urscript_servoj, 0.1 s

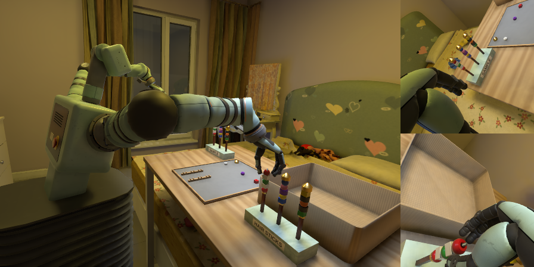R joints 101 129 -87 117 98 -77 83, 421 -556 958, -1 0 -100, 72 -69 0, 29, tips 13 19 104, 18 60 105, 3 60 106. L joints -15 135 46 95 154 -63 6, 530 240 1078, 0 0 -100, -77 64 0, 81, tips 13 10 103, 18 -89 104, 3 -90 105. Torso joints 139. Base. Camera -140 -858 1209, 66 71 -23, 74 -67 5
servoj([1.7576, 2.2487, -1.5131, 2.0381, 1.7021, -1.3492, 1.4422]) # right
rq_move(165) # right
set_thumb([0.013, 0.019, 0.104]) # right
set_index([0.018, 0.060, 0.105]) # right
set_middle([0.003, 0.060, 0.106]) # right
servoj([-0.2684, 2.3641, 0.7954, 1.6635, 2.6817, -1.0968, 0.1002]) # left
rq_move(0) # left
set_thumb([0.013, 0.010, 0.103]) # left
set_index([0.018, -0.089, 0.104]) # left
set_middle([0.003, -0.090, 0.105]) # left
set_torso([0.139])
set_base([0.000, 0.000, 0.0000])

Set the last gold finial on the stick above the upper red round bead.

servoj([1.7608, 2.2490, -1.4926, 2.0297, 1.7257, -1.3725, 1.4356]) # right
rq_move(158) # right
set_thumb([0.013, 0.017, 0.104]) # right
set_middle([0.003, 0.062, 0.105]) # right
set_base([0.000, 0.000, 0.0003])
